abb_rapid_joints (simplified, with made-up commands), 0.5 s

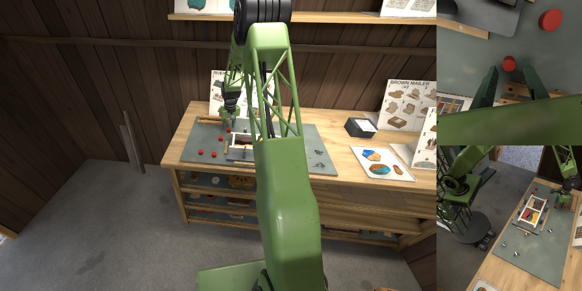R joints 1 42 100 0 37 -15, 874 -16 887, 0 0 -100, -24 97 0, 46. Torso joints 606. Base. Camera 22 182 1534, 73 -11 -67, -15 -99 0
MoveAbsJ [1.1,42.2,100.5,0.0,37.2,-15.1], v10, fine, tool0;
g_MoveTo 46.3;
Set_torso [605.7];
Set_base [0.0,0.0,0.0];

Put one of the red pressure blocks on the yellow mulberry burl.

MoveAbsJ [1.1,43.7,101.0,0.0,35.2,-15.1], v50, fine, tool0;
g_MoveTo 6.3;
Set_base [0.0,0.1,0.0];
